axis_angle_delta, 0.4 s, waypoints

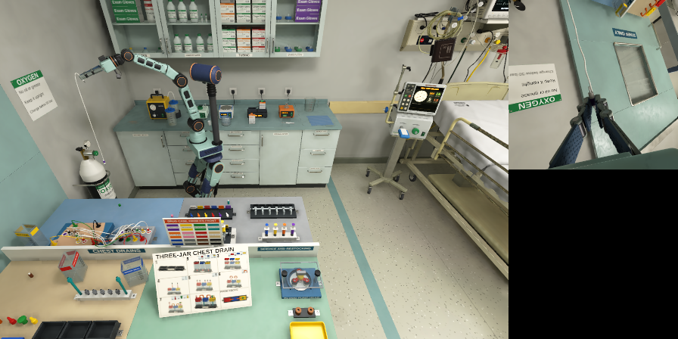R 656 -6 1639, 95 -1 -31, 1 100 -1, 9. Base. Camera 611 1803 2056, -43 -68 -59, -85 53 0

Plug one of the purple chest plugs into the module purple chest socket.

position: 0.0 0.0 0.0; gripper: 0.0
base: 0.6 -0.5 1.2
